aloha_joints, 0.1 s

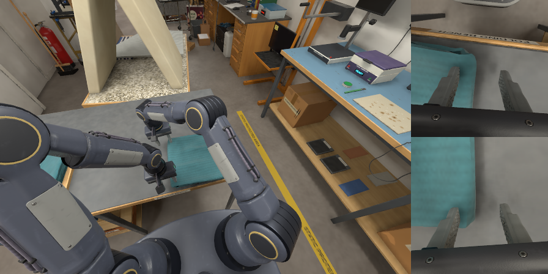R joints -28 70 2 56 -27 69 42, 558 63 861, 0 -10 -99, -1 99 -10, 51. L joints -25 34 -4 125 -23 28 43, 341 70 861, 0 -11 -99, -1 99 -11, 50. Torso joints 504. Base. Head -15 52. Camera 46 -18 1511, 59 -16 -79, -26 -97 0
[-0.441, 0.591, -0.071, 2.184, -0.402, 0.494, 0.754, 0.46, -0.494, 1.226, 0.041, 0.983, -0.463, 1.204, 0.731, 0.46, 0.504, 0.000, 0.000, 0.000, -0.260, 0.908]

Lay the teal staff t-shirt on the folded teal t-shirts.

[-0.445, 0.612, -0.079, 2.186, -0.408, 0.470, 0.761, 0.46, -0.492, 1.233, 0.039, 0.987, -0.464, 1.192, 0.733, 0.46, 0.504, 0.000, 0.000, 0.000, -0.259, 0.908]
